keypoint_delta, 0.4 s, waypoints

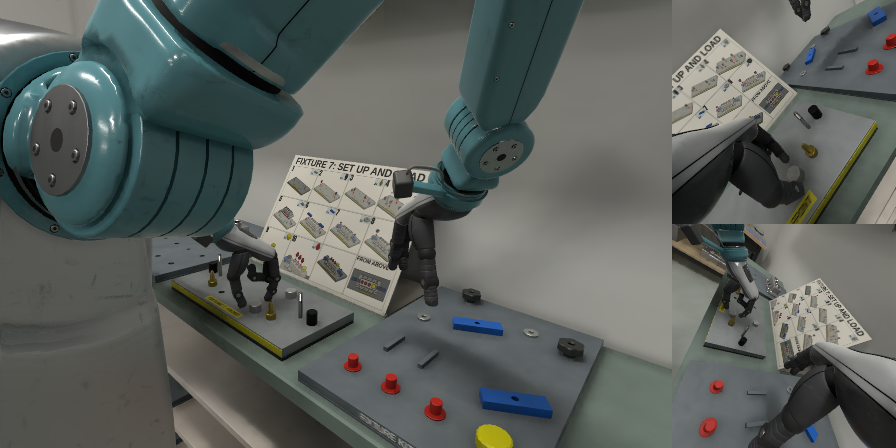R 111 200 489, 0 100 0, -21 0 98, 96, tips 15 -12 123, 21 106 124, 4 106 125. L -132 306 632, 0 100 0, -83 0 -56, 20, tips 15 -22 125, 15 -70 126, 6 -45 66. Base. Camera 355, 1 25 97, 100 -4 0

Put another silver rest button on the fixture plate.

R500500500 L452470543495499498503499503t500501500i500498500m500502508 B500500500
